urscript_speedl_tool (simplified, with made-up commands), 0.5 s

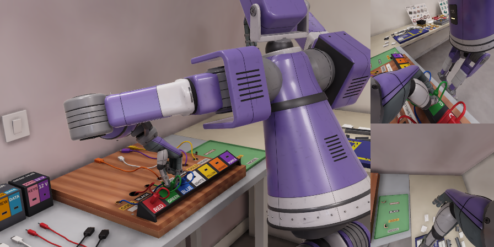R 257 208 1770, 9 88 -47, -21 47 85, 96, tips 15 -12 123, 21 106 124, 4 106 125, -13 107 122. L -66 534 1177, 2 91 -41, -84 -21 -50, 0, tips 16 -37 124, 17 -58 125, 7 -45 63, -10 -43 56. Base. Camera 645, -1 29 96, 100 5 0

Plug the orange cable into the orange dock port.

right: speedl(in_tool([0.000, 0.000, 0.000, 0.00, 0.00, 0.00]), a=5)
right: rq_move(0)
right: set_thumb([0.000, 0.000, 0.000])
right: set_index([0.000, 0.000, 0.000])
right: set_middle([0.000, 0.000, 0.000])
right: set_ring([0.000, 0.000, 0.000])
left: speedl(in_tool([-0.017, 0.001, 0.013, 0.05, 0.04, 0.03]), a=5)
left: rq_move(254)
left: set_thumb([0.000, 0.000, 0.000])
left: set_index([0.001, 0.002, -0.001])
left: set_middle([0.000, 0.000, 0.000])
left: set_ring([0.000, 0.000, 0.000])
set_base([0.000, 0.000, 0.000])
